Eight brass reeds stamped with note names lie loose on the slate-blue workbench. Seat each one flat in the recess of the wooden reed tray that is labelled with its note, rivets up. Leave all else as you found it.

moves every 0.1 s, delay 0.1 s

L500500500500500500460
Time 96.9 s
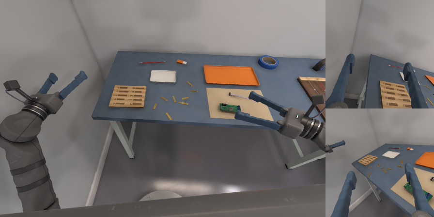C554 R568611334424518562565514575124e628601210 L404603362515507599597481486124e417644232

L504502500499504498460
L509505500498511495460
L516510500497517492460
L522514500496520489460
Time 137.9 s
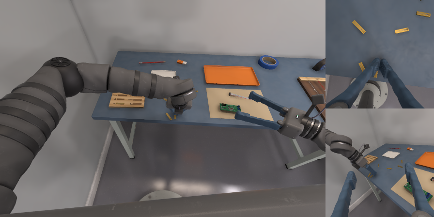C554 R568611334424518562565514575124e628601211 L512656354502594533600500494000e431570322

L499495492
L501494514
L502496532500499500500
L502503530
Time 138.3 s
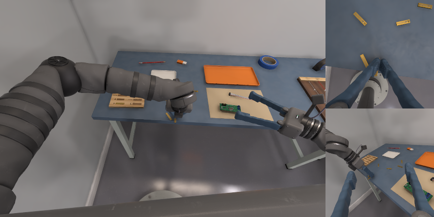C554 R568611334424518562565514575124e628601210 L511655351502595531600500494000e431569322

L502508516501500500500
L501507500
L500504492
L499501490500500500500
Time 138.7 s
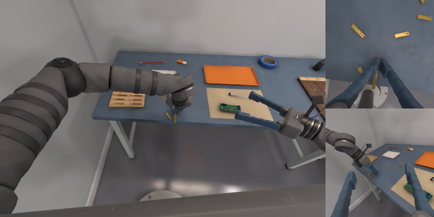C554 R568611334424518563565514575124e628601210 L512656358501595532600500494000e433570322

L499500490
L499494493
L500489495499500500520
L499487493494500500500
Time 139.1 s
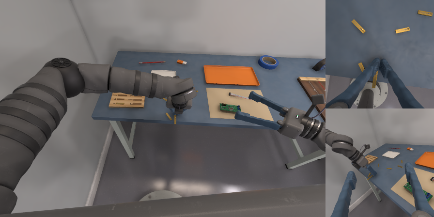C554 R568611334424518562565514575124e628601210 L512656355502595532600500494000e432570322

L498491486489500501500
L496496473484500501500
L494501462481500501500
L494505461480500501500
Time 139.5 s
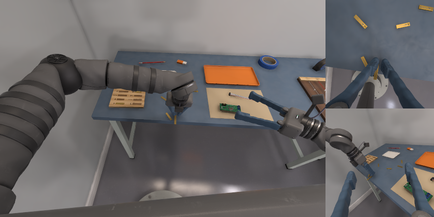C554 R568611334424518562565514575124e628601210 L511653350501598522600500494018e431568322

L495507468482500501500
L497506480488500501500
hold
hold
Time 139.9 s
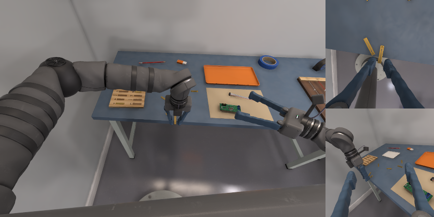C554 R568611334424518562565514575124e628601210 L509655339500600502600500494020e430570322

hold
hold
L500506500
L500511500
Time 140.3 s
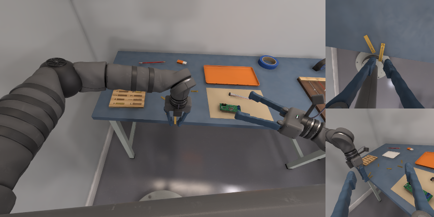C554 R568611334424518562565514575124e628601210 L509655338500600500600500494020e430570322

L500512500
L500507501500500500488
L500503501
hold
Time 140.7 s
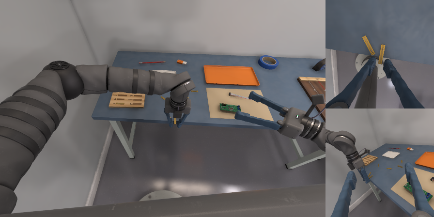C554 R568611334424518562565514575124e628601210 L509658338500600500600500494020e430572321

hold
hold
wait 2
L500497500
L499494500500501500500
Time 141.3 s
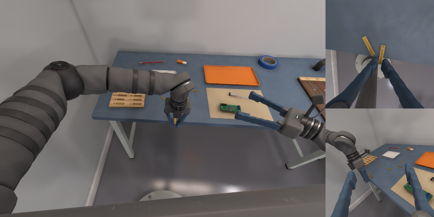C554 R568611334424518562565514575124e628601210 L509658339500600500600500494008e430572321

L495489503499507500500
L489485508498513500500
L477484516497520501500
L467485524497524501500
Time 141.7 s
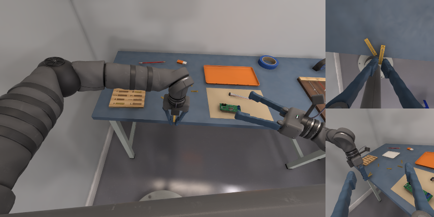C554 R568611334424518562565514575124e628601210 L507654340500600499599500485008e429570322

L457488530497526501500
L452490533496527501500
L450492535496527502500
L449495535497527502500
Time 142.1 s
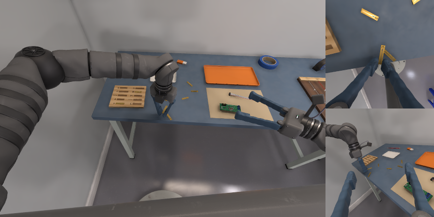C554 R568611334424518562565514575124e628601210 L493650350498600495589500455008e421563322

L449495535497527502500
L448497535497527503500
L448497535498527503500
L447498534498527503500
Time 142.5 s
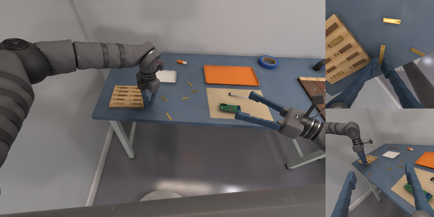C554 R568611334424518563565514575124e628601210 L475649362493599493571500429008e415558321

L447499535498527503500
L448500535498528503500
L447501535499528504500
L448501534499527504500
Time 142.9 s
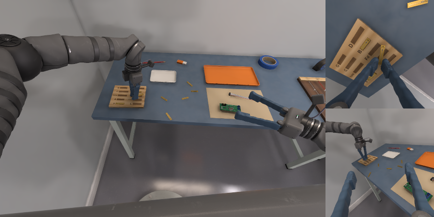C554 R568611334424518563565514575124e627601210 L456649374488599493544499410008e412555320

L451502531500527504500
L457503528500527504500
L466504521500525504500
L476505515500521503500
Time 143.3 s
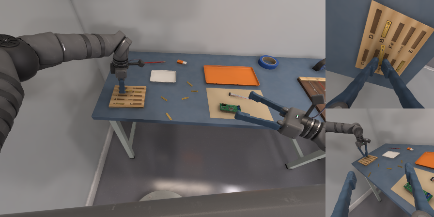C554 R568611334424518563565514575124e628601210 L440649384482598497513500401008e411555320

L487504509500514502500
hold
L498501501
hold
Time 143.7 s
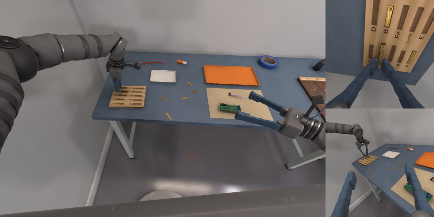C554 R568611334424518562565514575124e628601210 L435651387480598500498500400008e410555320

hold
hold
L500504500
L499508500
L500508499
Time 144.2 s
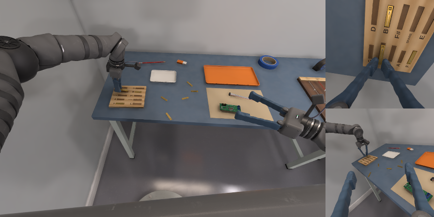C554 R568611334424518562565514575124e628601210 L435651387479598500497500400008e410556320

L500505499
L501502499
L501501500500501500506
hold
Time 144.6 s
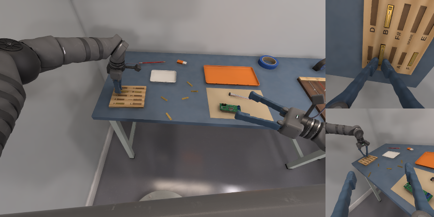C554 R568611334424518562565514575124e628601210 L435653387479598500498500400008e410557320

L501500500
hold
hold
hold
L500496500
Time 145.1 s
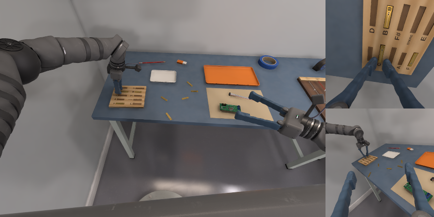C554 R568611334424518562565514575124e628601210 L435653387479598500497500400014e410557320

L502491500500498499486
L510487498501491496500
L520487496501483493500
L535490492501474489500
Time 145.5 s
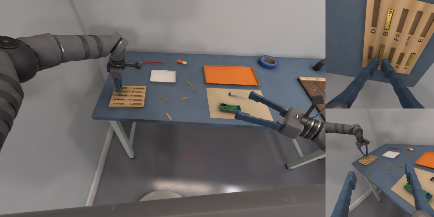C554 R568611334424518562565514575124e628601210 L437650387482598500502500400000e410556320

L547493490502468487500
L554497487504465486500
L556499487505464486500
L556500486507464487500
